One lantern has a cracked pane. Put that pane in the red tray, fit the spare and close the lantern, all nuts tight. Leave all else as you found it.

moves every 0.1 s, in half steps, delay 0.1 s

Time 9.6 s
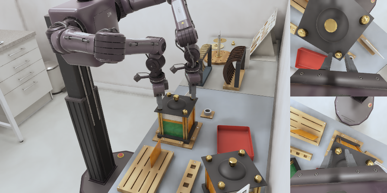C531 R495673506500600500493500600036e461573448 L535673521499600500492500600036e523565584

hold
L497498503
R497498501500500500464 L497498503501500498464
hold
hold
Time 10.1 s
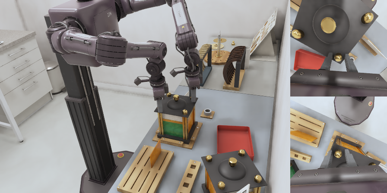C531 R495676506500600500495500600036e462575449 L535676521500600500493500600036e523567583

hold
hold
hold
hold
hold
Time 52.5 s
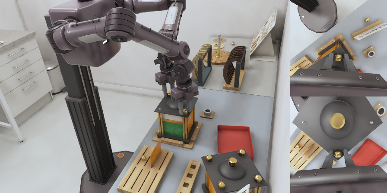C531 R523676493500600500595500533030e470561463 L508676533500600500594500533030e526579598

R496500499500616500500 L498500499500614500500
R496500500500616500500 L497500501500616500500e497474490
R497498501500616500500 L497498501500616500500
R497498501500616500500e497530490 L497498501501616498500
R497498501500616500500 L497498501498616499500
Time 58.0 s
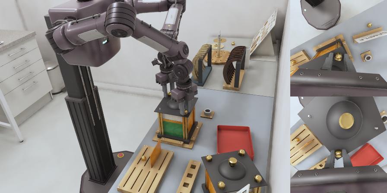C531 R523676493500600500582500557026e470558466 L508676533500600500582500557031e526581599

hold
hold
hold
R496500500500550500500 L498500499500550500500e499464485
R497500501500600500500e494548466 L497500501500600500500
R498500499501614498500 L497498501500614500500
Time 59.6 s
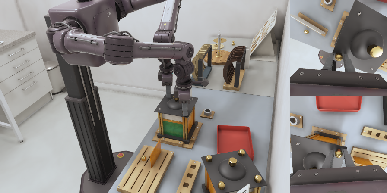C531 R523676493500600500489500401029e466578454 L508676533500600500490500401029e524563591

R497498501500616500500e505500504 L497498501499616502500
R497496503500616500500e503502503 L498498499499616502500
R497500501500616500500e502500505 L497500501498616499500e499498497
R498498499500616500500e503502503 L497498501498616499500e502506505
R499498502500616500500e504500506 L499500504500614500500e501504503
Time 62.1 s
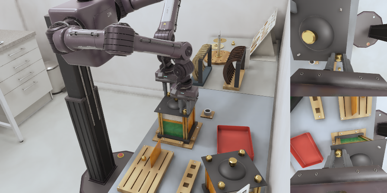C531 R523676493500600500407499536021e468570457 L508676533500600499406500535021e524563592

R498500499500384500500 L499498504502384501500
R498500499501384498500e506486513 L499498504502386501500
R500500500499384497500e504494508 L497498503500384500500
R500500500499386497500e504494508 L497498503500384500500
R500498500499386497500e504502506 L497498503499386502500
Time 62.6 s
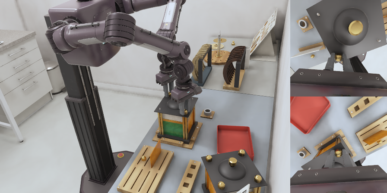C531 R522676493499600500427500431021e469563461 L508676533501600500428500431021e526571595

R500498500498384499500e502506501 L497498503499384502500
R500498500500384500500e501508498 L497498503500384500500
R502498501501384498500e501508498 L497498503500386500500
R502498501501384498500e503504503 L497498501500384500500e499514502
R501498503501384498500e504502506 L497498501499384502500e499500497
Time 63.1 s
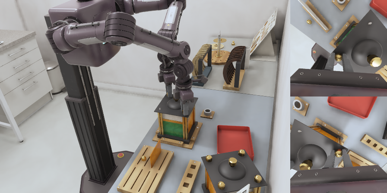C531 R522676493499600500519500402021e469563461 L508676533501600500520500402021e526578598

R501498503501384498500e504500506 L497498501499384502500
R501498503501384498500e503502503 L497498501500384500500e499500497
R501498503501384498500e502506501 L497498501500384500500e500500496
R499498502501384498500e502508501 L498498499500384500500e500498496
R499498504500384500500 L498498499500384500500e501498496
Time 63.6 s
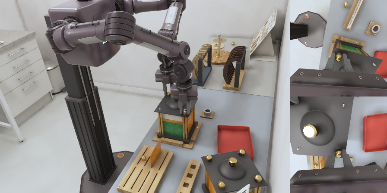C531 R523676493500600500599500486021e469563461 L508676533500600500599500486021e526579598

R499498504500392500510 L498498499500392500510
R499498504501434498508 L498498499500434500508
hold
R499498504500498500500
L500498500500500500500
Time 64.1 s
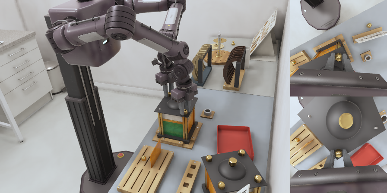C531 R523676493500600500583500556023e470559464 L508676533500600501582500557021e526580598

R498500499
hold
hold
hold
R497498501500550500500 L496500500500550500500e502486494
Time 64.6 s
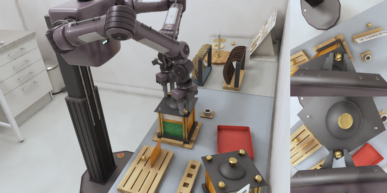C531 R523676493500600500583500556029e470560464 L508675533500600501582500557029e526580599

R497498501500600500500 L497500501500600500500
R496498499500614500500 L497498501500614500500
R496498499500614500500 L497498501500614500500e498470489
R497500501500614500500 L498498499500616500500
R497500501500616500500 L498498499500616500500
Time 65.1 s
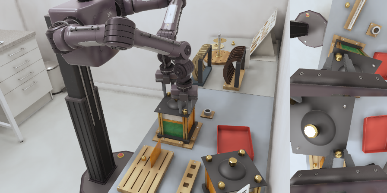C531 R523675493500600500597500478029e469566459 L508676533500600500598500479029e526574597

R497498501500616500500 L497500501500616500500
R498498499500616500500 L497498501500616500500e495472485
R498500499500616500500 L497498501500616500500
R497500501500616500500 L497498501500616500500e493470485
R497498501500614500500 L497500501498616499500
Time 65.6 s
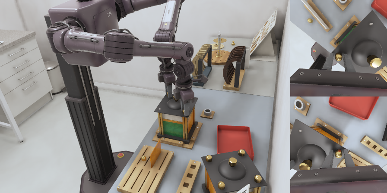C531 R523676493500600500522500402029e467576455 L508675533500600501523500403029e525567593

R497498501500614500500e501508503 L499498502498616499500e490468486
R497500501500616500500e505500504 L499498502500616500500
R497498501500616500500e503502503 L497498501500614500500
R497498501500616500500e505500504 L496498500500614500500
R497498501500616500500e504502506 L498498499500616500500e495490492
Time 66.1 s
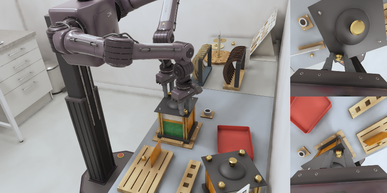C531 R523676493500600500422500438029e466579454 L508676533500600500422500437029e522558588

R497498501500616500500e504500506 L498498499500616500500e502504501
R497498501500616500500e504502506 L499500502500616500500e502504501
R499498502500616500500e502502505 L499500502500616500500e502504501
R497500501502616501500e503500503 L497500501500614500500e499500497
R497498501502616501500e503504503 L497498501500616500500e500500500
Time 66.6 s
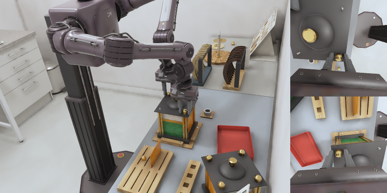C531 R523676493500600500415500553029e466579454 L508676533500600500415500552029e522556587

R498498499500614500500e505502504 L497498501500616500500
R498498499500614500500e503504503 L497498501500616500500
R497498501500608500481e503500503 L497498501500608500481e486478480
R496500500500566500500 L497500501500566500500
R497498501500522500500
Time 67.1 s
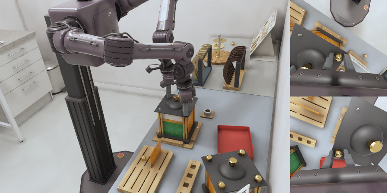C531 R523676493500600500503500600029e466579454 L508676533500600500502500600029e519552584

hold
hold
L499498502
R497498501500492500500 L499498502500492500500
R497498501500450500500e506482507 L499498502500450500500
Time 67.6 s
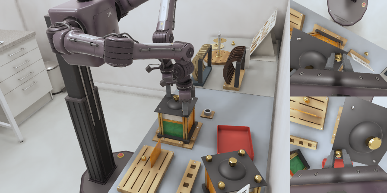C531 R523676493500600500506500600021e466579454 L508676533500600500505500600021e519551584

R497498501500406500500 L499498502500406500500
R497498501500388500500 L499498502500388500500
R497498501500384500500e508472514 L499498502500386500500
R497498501498384499500 L499498502500384500500
R498498499498384499500 L499498502500384500500
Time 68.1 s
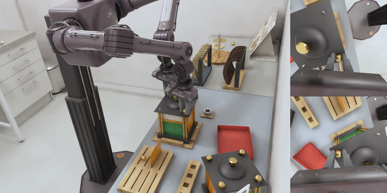C531 R523676493500600501424499565021e467572456 L508676533500600500423500564021e522558589

R498498499498384499500e509468521 L499498504500384500500e510528514
R498498499498384499500 L499498504500384500500
R498498499498384499500 L499498504500384500500
R500498500500384500500e506490513 L499498504500384500500
R500498500501384498500e502498505 L497498503502384501500
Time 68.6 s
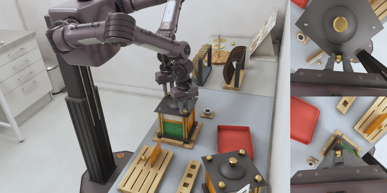C531 R523675493499600500409499459021e469564461 L508676533500600499409500459021e525567594

R500498500499384497500e503504503 L497498503502384501500
R500498500499384497500e503504503 L497498503500384500500
R500498500501386498500e502506501 L497498503500384500500
R500498500501386498500e502506501 L497498503500386500500
R500498500501384498500e502506501 L497498501499386502500
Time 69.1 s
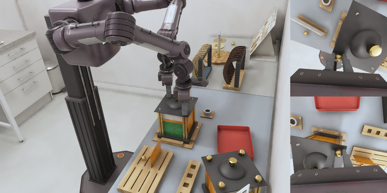C531 R522675493499600500497500400021e469563461 L508675533501600500498500400021e526575597

R499498502501384498500e503504503 L497498501499384502500e500518504
R501498503501384498500e504500506 L497498501500384500500e499500497
R501498503501384498500e504500506 L497498501500384500500
R499498502501384498500e503504503 L497498501500384500500e499500497
R499498502500384500500e501510498 L497498501500384500500e500496496
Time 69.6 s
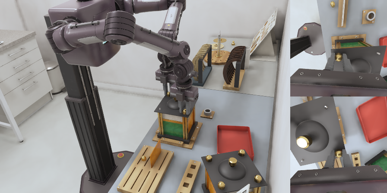C531 R523675493500600500583500444021e469563462 L508675533500600500583500445021e526579599

R499498502500384500500 L497498501500384500500e501502498
R499498502501384498500e506484517 L498498499500386500500e499498497
R499498504501392498510 L498498499500392500510
R499498502500434500508 L498498499500434500508
R499498502500478500500 L500498500500478500500
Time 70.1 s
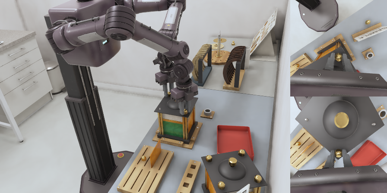C531 R523675493500600500585500553021e470559464 L508675533500600500585500553021e526579598

hold
R497500501
hold
hold
hold
R497498501500550500500 L496498500500550500500e499484491
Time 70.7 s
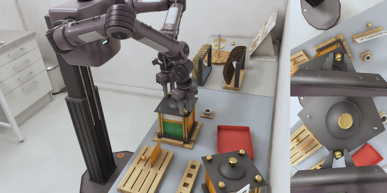C531 R523676493500600500583500556029e470559465 L508675533500600500582500557029e526580599

R497498501500600500500 L497498501500600500500
R498498499500614500500 L498498499500614500500
R496498499500616500500 L497500501500616500500e498470489
R498498499500616500500 L497500501500616500500
R498500499500616500500 L498498499498616499500
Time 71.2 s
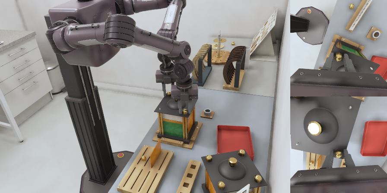C531 R523675493500600500599500489029e469566460 L508675533500600500599500489029e526574596

R497500501500614500500 L497498501500616500500
R497498501500616500500 L497498501500616500500e494472483
R497498501500616500500 L498498499500616500500
R497498501500614500500 L497498501500614500500e492472482
R497498501500616500500 L497498501498614499500
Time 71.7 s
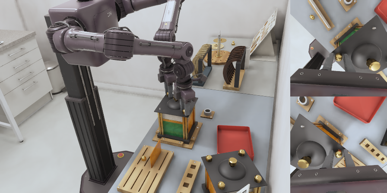C531 R523675493500600500533500405029e467575455 L508675533500600500533500406029e525566593

R497500501500616500500e503510503 L497498501498616499500e489470483
R497500501500616500500e505498504 L497498501500616500500
R497496501500616500500e504500506 L497498501500616500500e493482489
R497500501499616502500e504502506 L499500502500616500500e499496497
R497500501500614500500e503504503 L499500502500614500500
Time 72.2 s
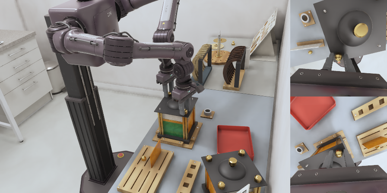C531 R523675493500600500429500429029e466578454 L508675533500600500430500429029e522558589

R497498501500614500500e503500503 L498498499500614500500e494490487
R497498501500616500500e505502504 L497498501500616500500
R497498501500616500500e504502506 L497498501500616500500e500502500
R497498501500616500500e503504503 L497498501500616500500e506514507
R499498502500616500500e503502503 L499500502500616500500e502504501
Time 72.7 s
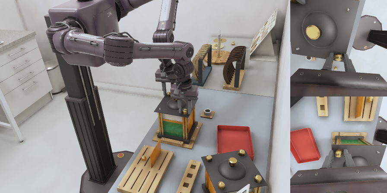C531 R523676493500600500410500543029e466578454 L508675533500600500409500543029e521556587

R497500501502616501500e503500503 L499500502500616500500e499498497
R498498499502616501500e501504503 L497498501500616500500e498496495
R498498499500608500471e505498504 L498498499500608500471
R497498501500566500500 L497498501500566500500
R497498501
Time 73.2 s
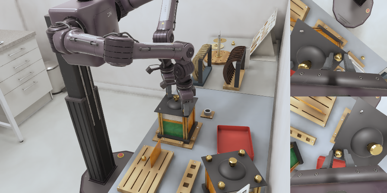C531 R523675493500600500497500600029e466578454 L508675533500600500496500600029e521554586

L499500502500502500500
R497498501500500500500
hold
R497498501500492500500 L499500502500492500500
R497498501500450500500e506484507 L499500502500450500500
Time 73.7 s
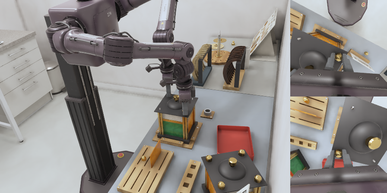C531 R523675493500600500507500600021e466578454 L508675533500600500506500600021e520553586

R497498501498406499500 L499500502500406500500
R497498501498388499500 L499500502500388500500
R497498501498384499500e509470516 L499500502500384500500
R497498501498384499500 L499500502500384500500
R497498501500384500500e509468521 L499500502500384500500
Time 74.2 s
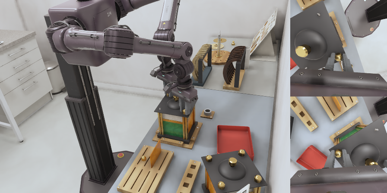C531 R523675493500600500431500572021e468572457 L508675533500600500431500572021e523560590

R498498499498384499500 L499500502500384500500
R498498499498384499500 L499500502500384500500
R498498499498386499500e505486515 L499500504500384500500e507526511
R500498500500386500500e502498505 L497500503500384500500
R500498500500384500500 L497500503500384500500
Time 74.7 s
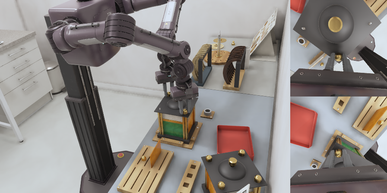C531 R523675493500600500405500470021e469564461 L508675533500600499405500469021e526569595

R500498500499384497500e502496505 L497500503500386500500
R500498500499384497500e502506501 L497500503500386500500
R500498500501384498500e501508498 L497500501499384502500
R500498500501384498500e504510501 L497500501499384502500
R500498500500384500500e503502503 L497500501500384500500e501516503
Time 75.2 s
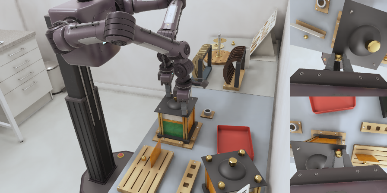C531 R522675493500600500486500401021e469563461 L508675533500600500486500401021e526577598

R499498502500386500500e502498505 L497500501500384500500e502500494
R499498502501386498500e503504503 L497500501500384500500
R499498502501384498500e503502503 L497500501500384500500e499498497
R499498502500384500500e503504503 L497500501499384502500e501498498
R499498502500384500500e503506503 L497500501499386502500e499496497
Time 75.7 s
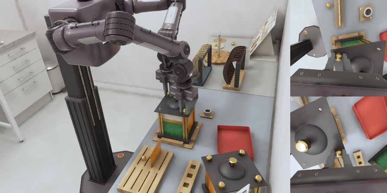C531 R523675493500600500583500444021e469563461 L508675533501600500583500445021e526578598

R499498502500384500500 L497500501500384500500e501502498
R499498502500384500500 L497500501500384500500e501512498
R499498502500392500500 L497498501500392500500e501498498
R497496501500434500500e502488511 L497496501500434500500
R497492501501478498500 L498494499500478500500e501492498
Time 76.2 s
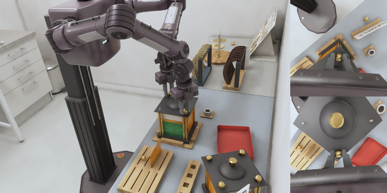C531 R523675493500600500588500548021e470558465 L508675533500600500587500549021e526578598

R497490501 L498492499
R497490501500500500500 L497490501
L497494501
hold
hold
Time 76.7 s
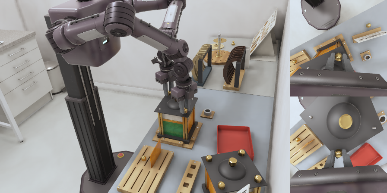C531 R523674493500600500583500556021e470557465 L508674533500600500582500557021e526577598

hold
hold
R490482498500516500500 L499482508500518500500
R479468494500534500500 L502468518500536500500
R456476486500550500500 L506476534500554500500
R435492480500564500500e462520437 L509492550500570500500
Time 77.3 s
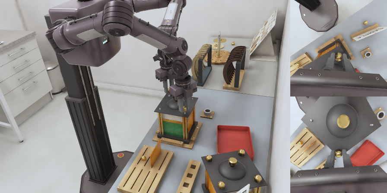C531 R521670492500600500589500545021e467555462 L509670535500600500589500545021e526574600

R420500474500576500500e451530426 L513502563500582500500
R409504468500586500500 L516502566500590500500e493478564
R406504467500590500500 L517502568500592500500e489478562
R405504469502590501500 L516504570501592498500e487484563
R410508473500590500500 L514514565501592498500e487494553
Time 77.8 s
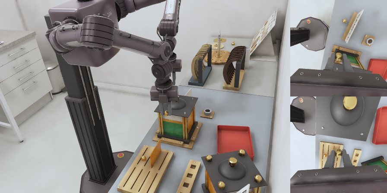C531 R499670485501600500596499472021e452560443 L513670552500600500595500468021e525568617

R419518476499588502500e437544453 L511528555500592500500e488506543
R438538479501590503500e452558463 L508554541500592500500e493534529
R457562484500590500500 L506580524501590498500e503558510
R478584492500588500500 L504598512501584498500e509562488
R491598496500586500500 L501606503500580500500e507568481
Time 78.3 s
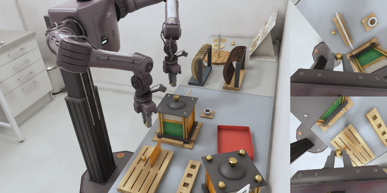C531 R480679478500600500541500409021e437571431 L515683565500600500535500406021e522574627

R497602501500584500500 L500606500500578500500e505568476
R497598503500582500500 L497604501498574499500e498570476
R497586501501564498500 L496590500498558499500e496562477
R497568501499540497500 L496572500498540499500e494550481
R497544501498520499500 L498548499498520499500e493538489
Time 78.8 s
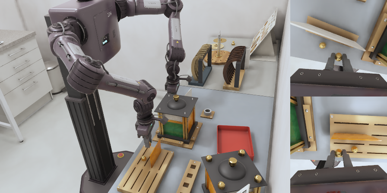C531 R479704478499600500470500404021e441590434 L516709566499600501471501404021e523593621

R499526502500506500515 L498528499498506499515e495524496
R499510502 L500512500e497514497
hold
R498500499
hold
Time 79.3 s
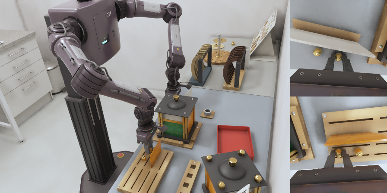C531 R479714478500600500458500409026e442594436 L516719566500600500459500409023e522598620

hold
hold
hold
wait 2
L500498500
hold
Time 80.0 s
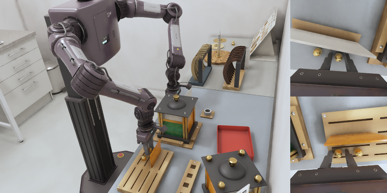C531 R479714477500600500458500409036e442594435 L516719566500600500459500409036e522599620

hold
hold
R499470502 L498486499
R499438502500502500514 L498472499
R498410499500508500500 L497458501500496500500
R496394500500514500500 L497446501500490500488
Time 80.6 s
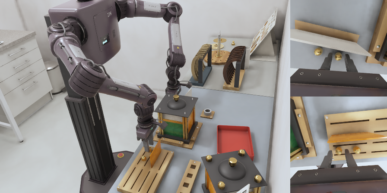C531 R479707478500600500458500409036e441591434 L516716565500600500459500409036e522597621

R497386501500516500500 L499438502500474500500
R499384502500518500500e479446488 L499434502500458500500
R501386503499520502500e485444494 L497434501502450501500e496488509
R507388509499520502500e494450500 L499434502502446501500e499476515
R526400527499520502500e527446514 L501436503500446500500
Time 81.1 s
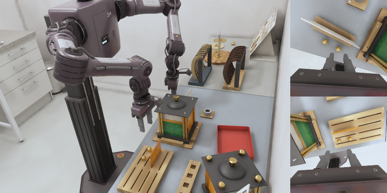C531 R479679478501600500445501416050e433576429 L516701565500600500482500402028e521591628

R546418547499522502500e563426537 L504438500500444500500
R565450565499522502500e585440551 L506446502500442500500
R578476576500520500500e596472564 L507450503500444500500
R582492582502518501500e595486572 L513454500502444501500
R579498581502516501500e588484580 L511458498501444503500
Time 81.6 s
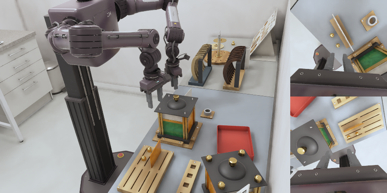C531 R491658489500600500430500429050e449562440 L517684565501600500536499407024e520584633

R576500576500516500500e579494581 L511460498500442500500
R568504568501516498500e564508573 L510460502500444500500e502472501
R549524551501510498500 L509464499500450500500e504466495
R529540530501506498500e522512526 L507468498500456500500e503466493
R513548511e520536520 L503476497500466500500e500476494
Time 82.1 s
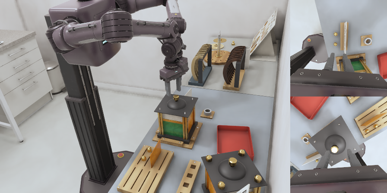C531 R514660512499600500419499441050e468562460 L522672566500600500582500442024e520578634

R502546501498500499460 L501482496500478500500e501482492
R496528499500500500460 L501490498500488500500
R496508499501500498460
hold
hold
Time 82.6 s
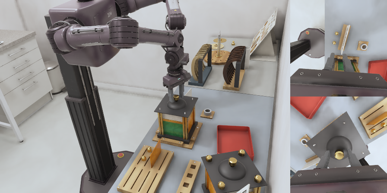C531 R516670513500600500418500442050e471568463 L523669565500600500591500459024e520574634

R496498499500500500465
R498498499
hold
R498498499
hold
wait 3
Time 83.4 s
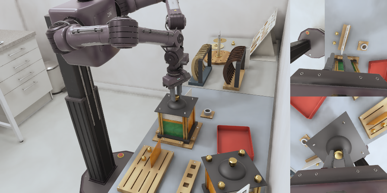C531 R515670513500600500418500442026e471568463 L523669565500600500591500459024e520574634

L496498499
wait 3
R498484499
R498468499
R497460497 L496498499
R494462493
R485474473
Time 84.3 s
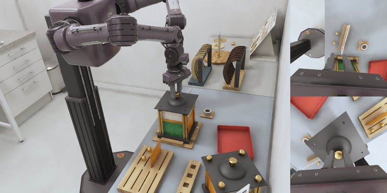C531 R516666513500600500418500442026e470565462 L523669565500600500591500459024e520574634

R474482450
R460492423
R452496405e443492436
R449498397e434490437
R449498397e427494438
